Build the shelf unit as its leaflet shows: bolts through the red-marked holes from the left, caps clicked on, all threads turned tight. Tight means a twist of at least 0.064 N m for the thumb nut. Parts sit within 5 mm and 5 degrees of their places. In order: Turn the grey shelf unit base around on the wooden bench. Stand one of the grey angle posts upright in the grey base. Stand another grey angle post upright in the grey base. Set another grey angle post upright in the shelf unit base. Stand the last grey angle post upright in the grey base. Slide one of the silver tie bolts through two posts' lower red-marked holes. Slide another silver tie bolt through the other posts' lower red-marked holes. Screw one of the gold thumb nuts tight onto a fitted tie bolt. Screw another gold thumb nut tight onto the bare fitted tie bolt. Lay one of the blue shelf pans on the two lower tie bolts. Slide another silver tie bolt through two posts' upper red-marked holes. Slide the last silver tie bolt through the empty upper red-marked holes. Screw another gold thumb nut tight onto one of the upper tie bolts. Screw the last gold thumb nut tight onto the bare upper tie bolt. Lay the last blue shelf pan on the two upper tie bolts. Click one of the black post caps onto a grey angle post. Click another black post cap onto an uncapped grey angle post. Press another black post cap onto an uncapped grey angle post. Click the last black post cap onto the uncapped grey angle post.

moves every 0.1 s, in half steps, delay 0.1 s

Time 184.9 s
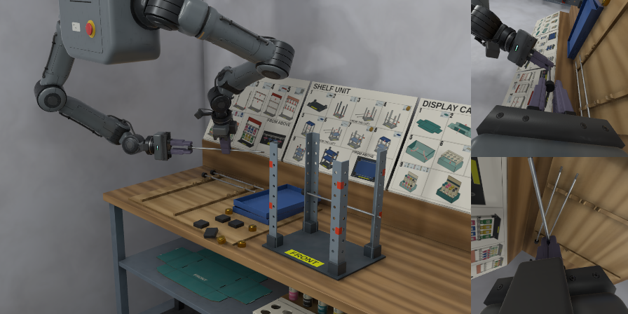C517 R492652778509593536476538411005e529561695 L461650785597500474500600500019e345598772

hold
L500500500
hold
hold
R499492497
R497478492
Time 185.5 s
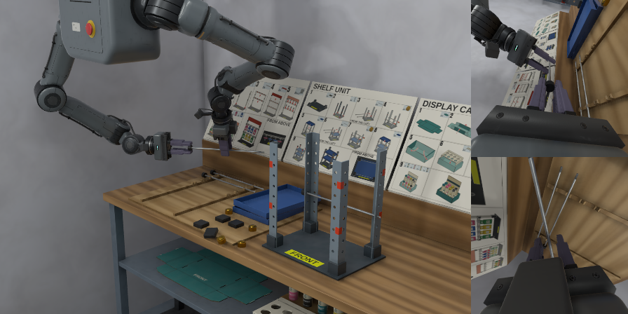C517 R492652778509593536476538410030e529561695 L461650785597500474500600500019e345598772

R495458484
R495438475
R495436475
R496452482
R497472489
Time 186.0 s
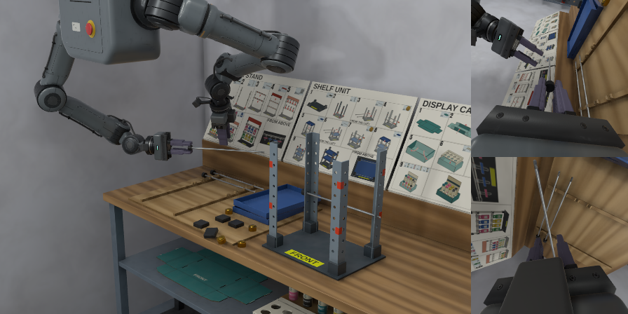C517 R491639773509593537476538411030e532555692 L461650785597500474500600500019e345598772

R498490495
hold
hold
L486496506502496505500
L468488510503492511500
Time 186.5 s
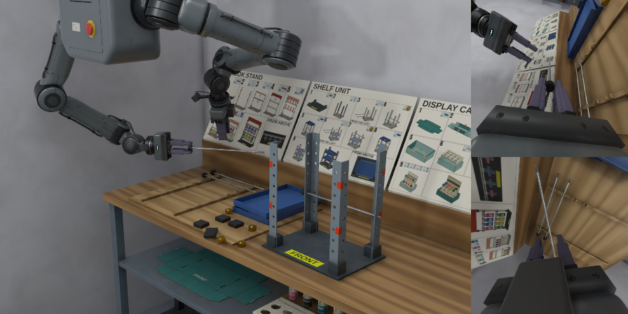C517 R491636771509593536476538411030e533554692 L461650785597501475500600500019e343598771

L441478517504490514500
L430470522506488514500
L440472520506488514500
L459480513503492511500
R502498501501500498500 L483490507
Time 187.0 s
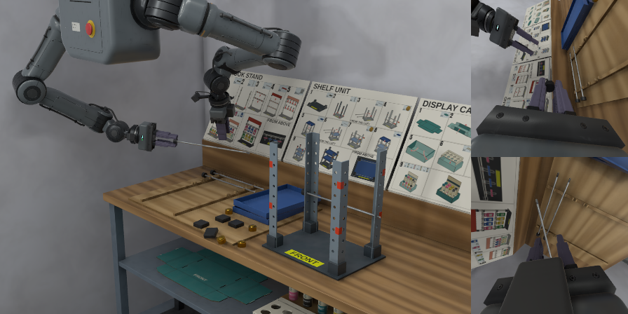C517 R490636771509593536476538410030e533554692 L445644790598515485485599504019e327588762

L496498503500498500500
R500500500
hold
B500500499
B497497493
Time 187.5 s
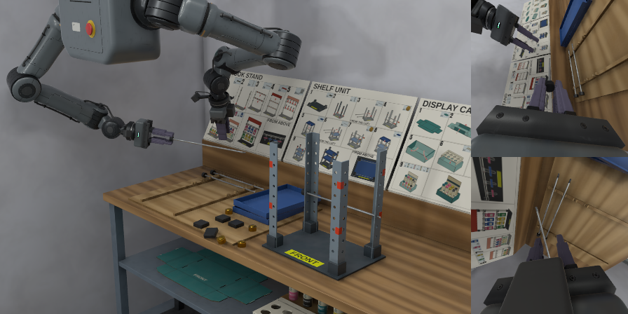C517 R491636771510592537476538411030e533554692 L444643790598516486484599504019e327587761

B492492481
L500500496 B486486467
B480481454
B475477443
B472474436
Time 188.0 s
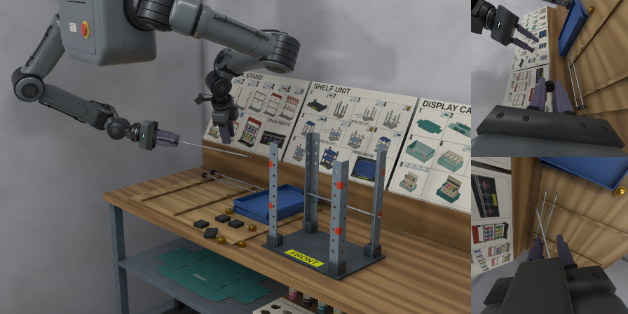C517 R495636756514592536468538413030e530554672 L451643779596516477484599506019e331587761

B469472431
B468471428
B468472428
B470473431
B472475436
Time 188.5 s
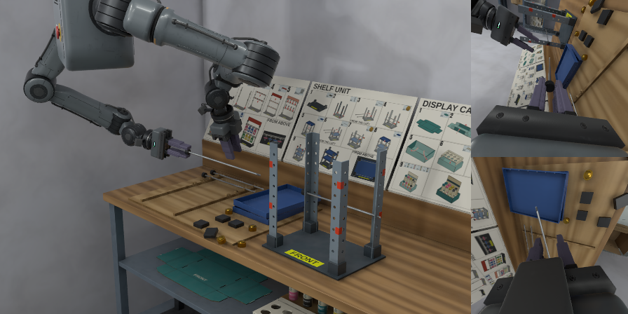C517 R498636705523592530444538426030e505554611 L463643740585516450487599510019e344587758

B476478445
B481482455
B486487467
B492492481
hold
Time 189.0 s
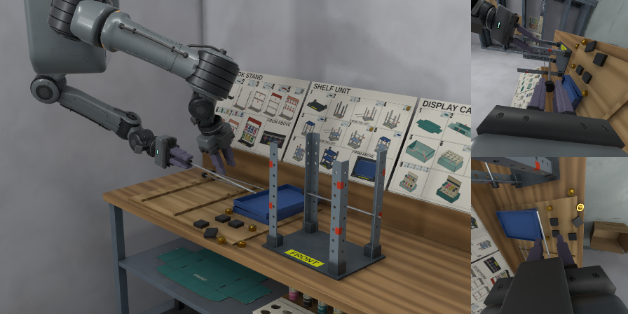C517 R494636676528592526432538437030e487554586 L464643717575516436489599512019e350587755

hold
hold
hold
hold
hold
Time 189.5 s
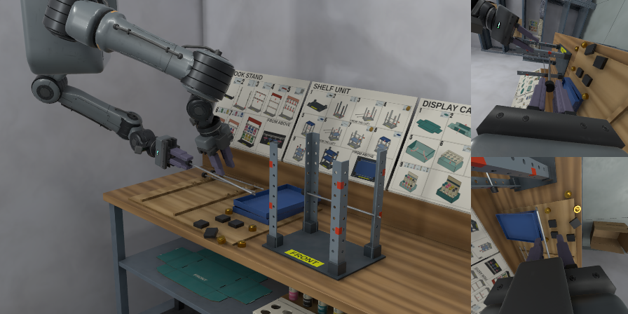C517 R493636675528592526432538438030e486554585 L464643716575516436489599512019e350587755

L511502492
L522504480
L535506469
L539506464
L535506469498502499500
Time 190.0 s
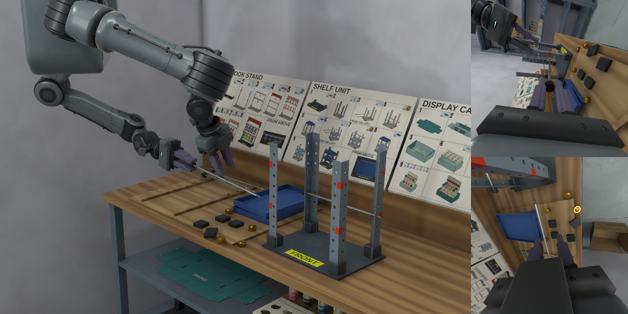C517 R493636675528592526432538438030e486554585 L470644711575516436489599512019e355592752

L526504477
L515502490
hold
hold
hold
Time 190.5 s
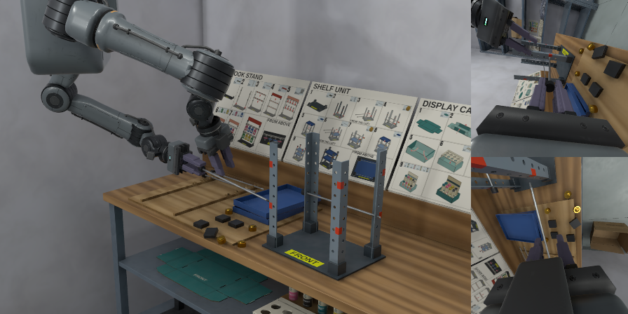C517 R493636675528592526432538438030e486554585 L475645707574516435489599512019e358594751

hold
hold
L499500502
hold
hold
L500498500
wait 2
L504500497
L508502493
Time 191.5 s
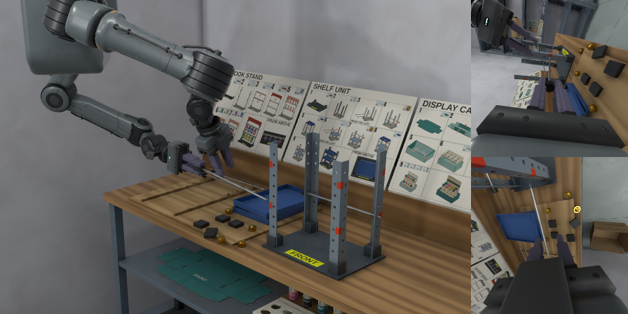C517 R493636675528592526432538438030e486554584 L475645707574516435489599512019e358594751

L509502491
L509502491
L508502493
L508502493
L509502491
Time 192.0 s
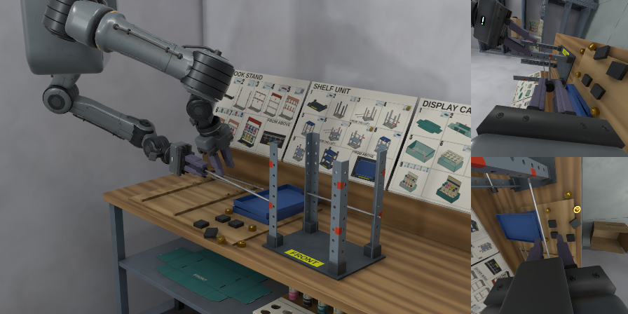C517 R493636675528592526432538438030e486554585 L477645705574516435489599512019e360596749

L509500491500500500500
L505500496
hold
hold
L503500499
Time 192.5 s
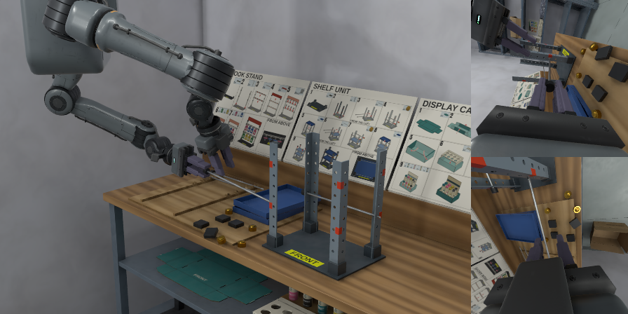C517 R493636675528592526432538438030e486554585 L478646703574516435489599512019e361596749

L505502498
L509504496
L510502494
L513502489
L517504484
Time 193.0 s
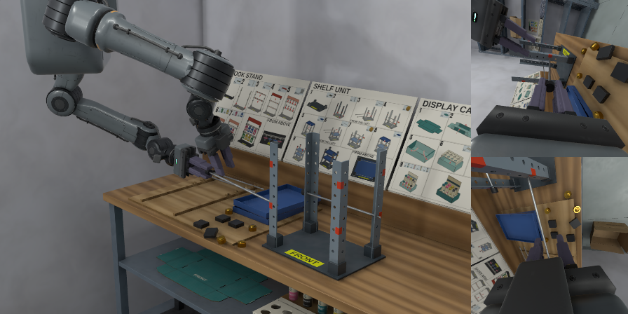C517 R493636675528592526432538438030e486554585 L481646702574516435489599512019e363597748

L533510472498502499500
L549514463496504498500
L560520459494506494500
L563524458492508494500
L563522458492510494500
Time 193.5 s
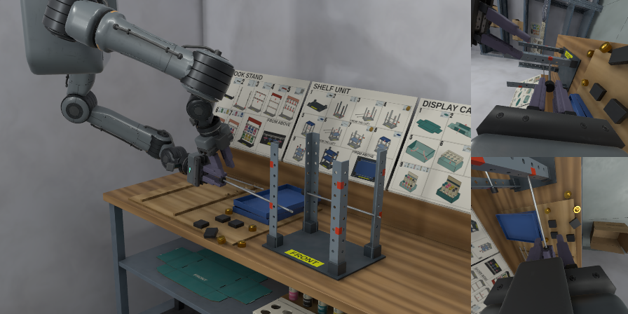C517 R493636675528592526432538438030e486554585 L493651693572511432492599508019e375602745

L564520457492510494500
L562518451492508494500
L561514449492508494500
L557510444494506494500
L553506447496504498500
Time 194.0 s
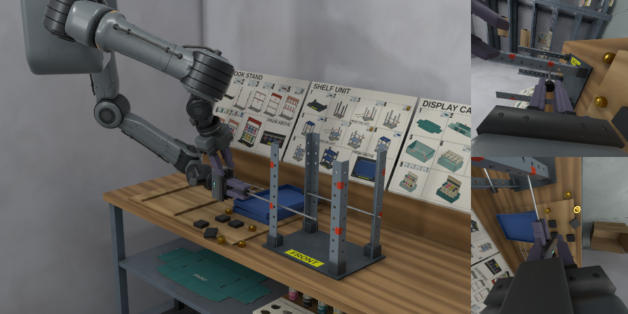C517 R493636674528592526432538438030e486554585 L510656680567501425499600501019e402606741

L539502455498502499500
L528500469
L513500484
hold
hold
